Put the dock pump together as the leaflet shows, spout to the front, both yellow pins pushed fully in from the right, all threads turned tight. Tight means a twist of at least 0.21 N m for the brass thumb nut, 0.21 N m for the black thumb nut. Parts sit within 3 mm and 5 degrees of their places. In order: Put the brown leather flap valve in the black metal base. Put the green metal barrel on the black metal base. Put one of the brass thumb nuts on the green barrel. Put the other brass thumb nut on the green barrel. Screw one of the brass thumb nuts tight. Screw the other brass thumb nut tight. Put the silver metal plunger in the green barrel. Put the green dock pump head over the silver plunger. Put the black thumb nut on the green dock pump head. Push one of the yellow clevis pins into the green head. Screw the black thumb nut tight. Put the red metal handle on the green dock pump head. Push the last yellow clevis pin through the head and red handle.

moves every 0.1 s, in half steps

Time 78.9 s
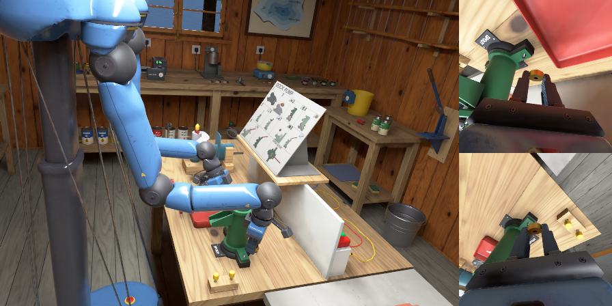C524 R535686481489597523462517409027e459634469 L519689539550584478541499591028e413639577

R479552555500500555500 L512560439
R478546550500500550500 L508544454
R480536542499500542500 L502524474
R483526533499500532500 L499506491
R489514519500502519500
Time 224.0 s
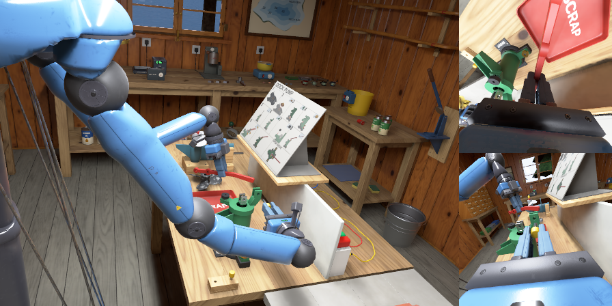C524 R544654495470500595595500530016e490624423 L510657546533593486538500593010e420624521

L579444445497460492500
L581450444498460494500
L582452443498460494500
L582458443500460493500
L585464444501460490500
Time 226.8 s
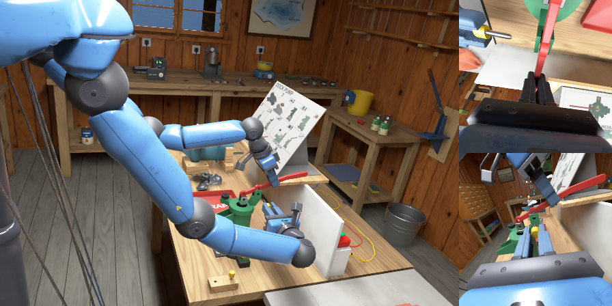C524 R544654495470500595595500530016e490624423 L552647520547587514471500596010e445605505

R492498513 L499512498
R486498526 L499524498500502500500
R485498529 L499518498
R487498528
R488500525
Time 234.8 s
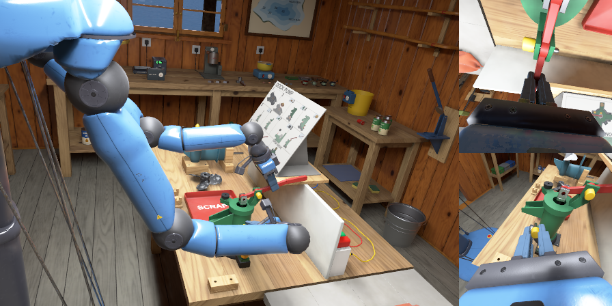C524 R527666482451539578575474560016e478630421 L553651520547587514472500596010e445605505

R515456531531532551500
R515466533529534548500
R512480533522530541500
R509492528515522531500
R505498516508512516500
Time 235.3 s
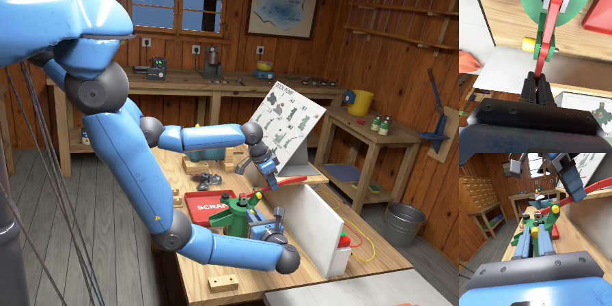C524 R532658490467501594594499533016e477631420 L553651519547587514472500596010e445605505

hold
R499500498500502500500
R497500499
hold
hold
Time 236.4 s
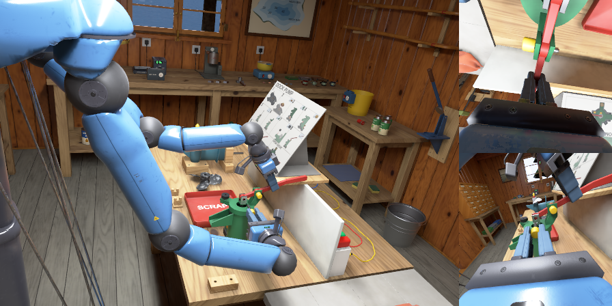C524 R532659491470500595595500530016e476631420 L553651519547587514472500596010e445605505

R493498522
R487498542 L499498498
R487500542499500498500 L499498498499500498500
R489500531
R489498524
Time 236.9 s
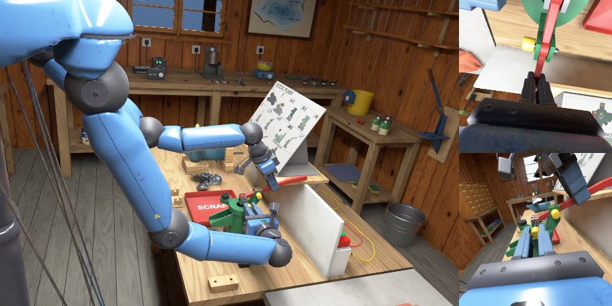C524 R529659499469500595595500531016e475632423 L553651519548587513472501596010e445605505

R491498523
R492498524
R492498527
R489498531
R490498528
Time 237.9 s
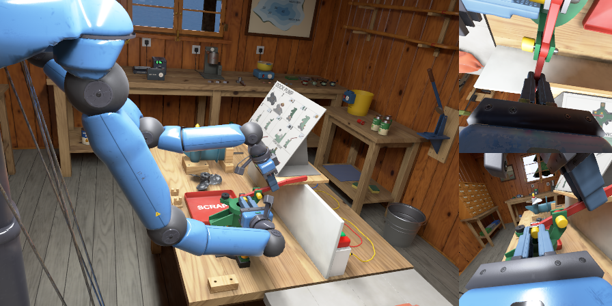C524 R526658508470500595595500530016e473632426 L553651519548587514472500596010e445605505

hold
hold
L498500501499498498500
hold
L499500503
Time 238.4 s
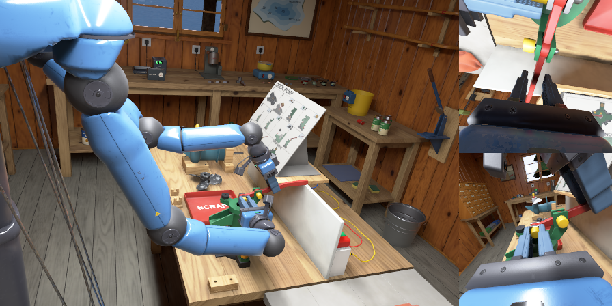C524 R526658508469500595595500531016e473632426 L553651519548587514471500596032e445605505

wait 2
R501500502
R502500499
R502500499500500500518 L494490499
L486470497
L478456495500500500504
L473452496
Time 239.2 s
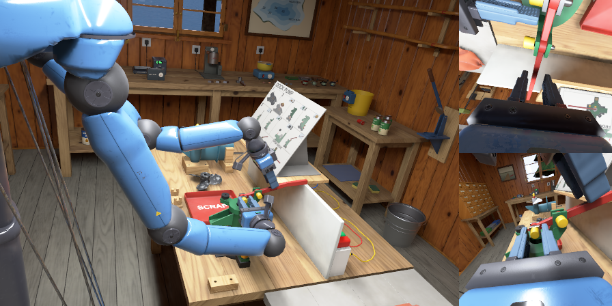C524 R526658508469500595595500531034e474632426 L550645519548587514471501596032e443608504

L465458502500500500510
L456464510
L447472514500500500513
L442476517
R502500489 L443478519500500500509
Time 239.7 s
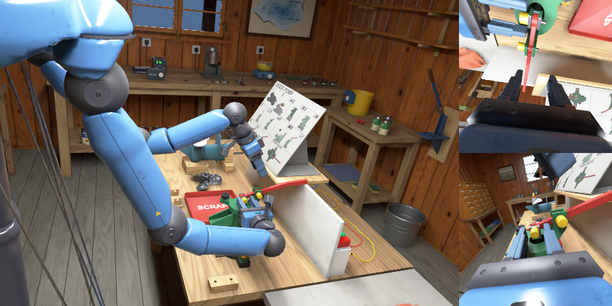C524 R526658508469500595595500531034e474632426 L537636521548586514471501596051e435616505

R509500470 L447480518
R517496465500500500490 L462486511
R528492477 L483496504
R536488493500500500477
R539486505
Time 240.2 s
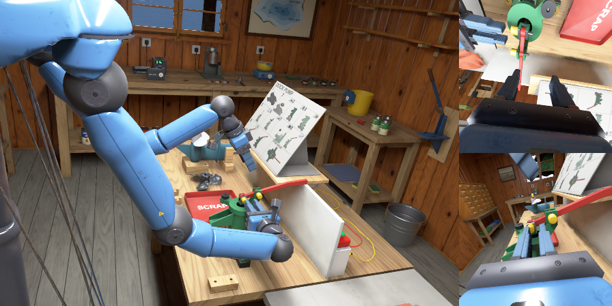C524 R532657502469500595595500531012e478630425 L529633524548586514471501596060e430620506

R540486510500500500488 L501500502
R537486512
R525488510
R511494502
R502498499
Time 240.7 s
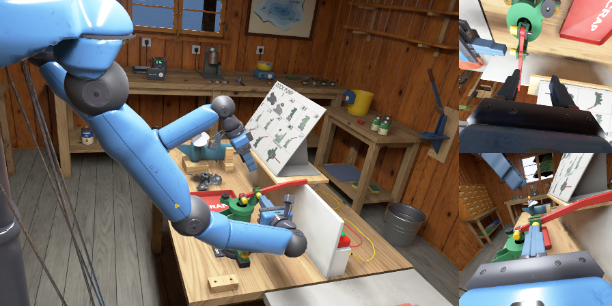C524 R540654505469500595595499531000e487625427 L529633524548587514471501596060e430620506

hold
hold
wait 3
R500500500
hold
hold
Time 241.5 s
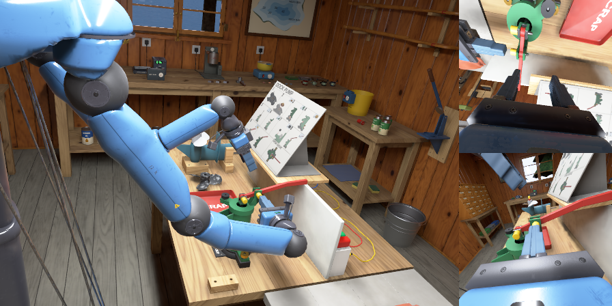C524 R540654504469500595595500531000e487625427 L529633524548587514471501596060e430620506

R498500508
R495500518
R493500522
R493500519
R498500511
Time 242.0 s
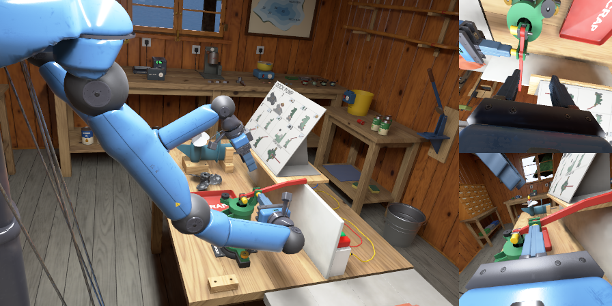C524 R539654508470500595595500530000e487624429 L529633524548587514471501596060e430620506

R499500503501500502510
R503498486500500500507
R510496465500500500536
R520490439
R525484421500500500540
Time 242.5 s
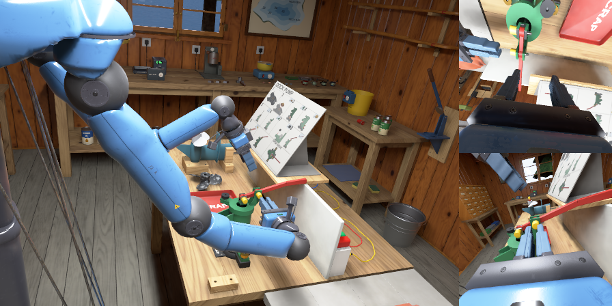C524 R542653499470500595595500530018e488625426 L529633524548587514471501596060e430620506

R523484422500500500540
R519486437500500500535
R511490466
hold
R498500501
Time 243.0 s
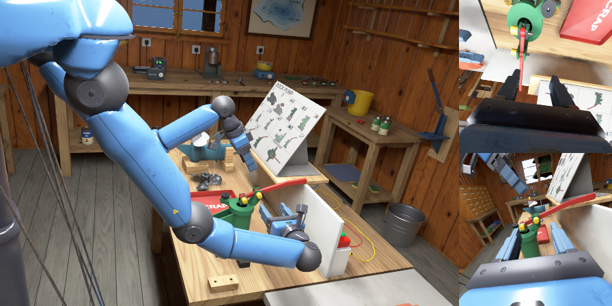C524 R546651488470500595595500530060e489624420 L529633524548587514471501596060e430620506

hold
hold
hold
hold
hold
hold
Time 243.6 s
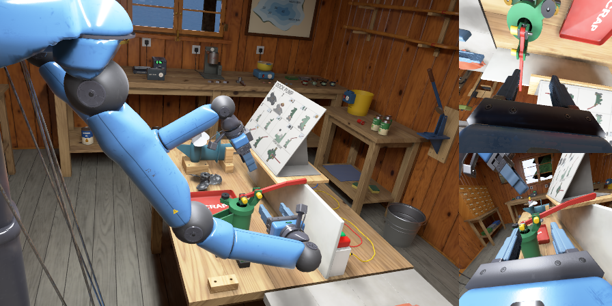C524 R546651488470500595595500530060e489624420 L529633524548587514471501596060e430620506

hold
hold
hold
hold
hold
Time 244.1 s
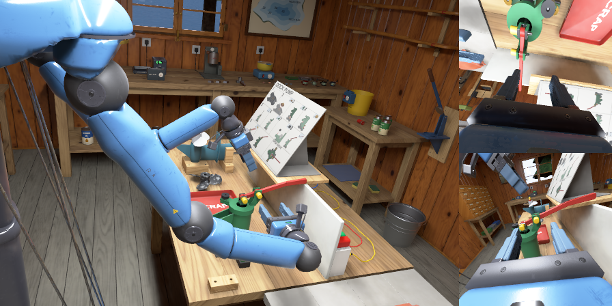C524 R546651488470500595595500530060e489624420 L529633524548587514471501596060e430620506

hold
hold
hold
hold
hold
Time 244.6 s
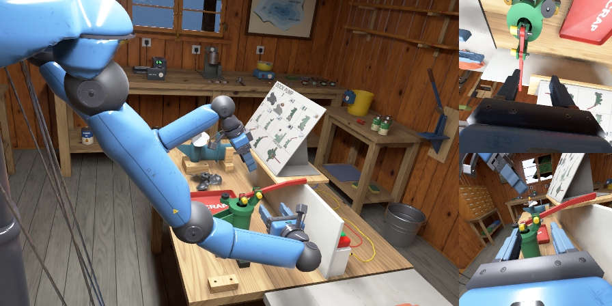C524 R546651488470500595595500530060e489624420 L529633524548587514471501596060e430620506

done
